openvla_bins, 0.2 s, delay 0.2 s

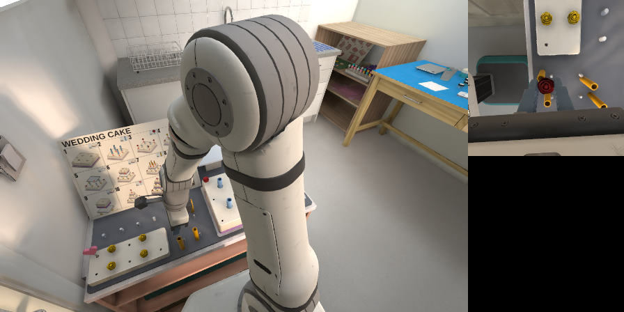R -187 223 635, -20 77 61, -43 -62 65, 24. Base. Camera 744, 0 -72 -69

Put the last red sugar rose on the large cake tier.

164 117 137 128 123 123 47 128 128 128
